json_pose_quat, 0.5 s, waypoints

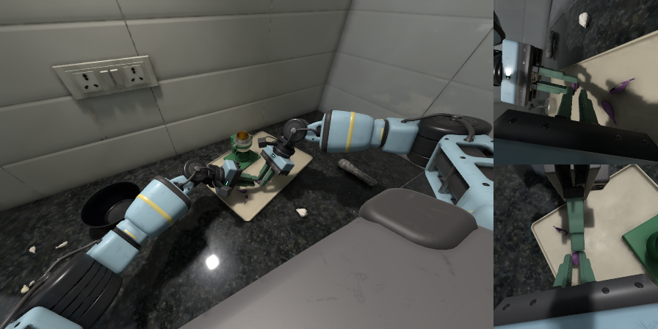R 487 -260 48, 0 53 -85, 100 0 0, 14. L 497 -229 52, -16 -87 -47, 1 47 -88, 13. Base. Head -27 45. Camera 167 -37 515, 63 -32 -71, -46 -89 0
{"right": {"position": [0.487, -0.260, 0.048], "rotation": [0.193, -0.679, -0.681, -0.196], "gripper": 0.014}, "left": {"position": [0.497, -0.229, 0.052], "rotation": [0.066, -0.043, -0.855, 0.513], "gripper": 0.013}, "base": [0.000, 0.000, 0.000], "head": [-0.473, 0.785]}

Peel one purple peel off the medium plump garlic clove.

{"right": {"position": [0.487, -0.261, 0.049], "rotation": [0.192, -0.680, -0.681, -0.195], "gripper": 0.012}, "left": {"position": [0.497, -0.231, 0.051], "rotation": [0.067, -0.043, -0.855, 0.512], "gripper": 0.000}}
